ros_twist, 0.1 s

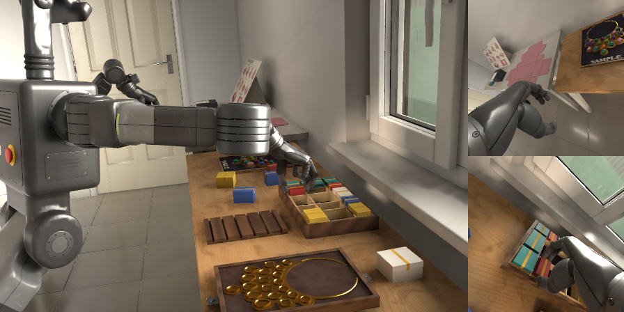R 518 -373 52, 2 0 -100, 80 -60 1, 38, tips 15 20 125, 24 73 125, 7 73 125, -11 43 56, -22 42 51. L 516 301 172, 0 0 -100, -100 0 0, 47, tips 15 -16 125, 24 -78 126, 6 -78 126, -10 -40 66, -22 -39 59. Base. Camera -340 -1070 466, 65 71 -28, 72 -69 -8

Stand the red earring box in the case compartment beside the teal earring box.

right_twist: {linear: {x: 0.000, y: -0.003, z: -0.010}, angular: {x: 0.00, y: 0.00, z: 0.00}}
right_gripper: {position: 0.023}
right_thumb: {thumb_x: 0.000, thumb_y: 0.000, thumb_z: 0.000}
right_index: {index_x: 0.000, index_y: 0.000, index_z: 0.000}
right_middle: {middle_x: 0.000, middle_y: 0.000, middle_z: 0.000}
right_ring: {ring_x: 0.000, ring_y: 0.000, ring_z: 0.000}
right_little: {little_x: 0.000, little_y: 0.000, little_z: 0.000}
left_twist: {linear: {x: 0.000, y: 0.000, z: 0.000}, angular: {x: 0.00, y: 0.00, z: 0.00}}
left_gripper: {position: 0.047}
left_thumb: {thumb_x: 0.000, thumb_y: 0.000, thumb_z: 0.000}
left_index: {index_x: 0.000, index_y: 0.000, index_z: 0.000}
left_middle: {middle_x: 0.000, middle_y: 0.000, middle_z: 0.000}
left_ring: {ring_x: 0.000, ring_y: 0.000, ring_z: 0.000}
left_little: {little_x: 0.000, little_y: 0.000, little_z: 0.000}
cmd_vel: {linear: {x: 0.000, y: 0.000}, angular: {z: 0.00}}
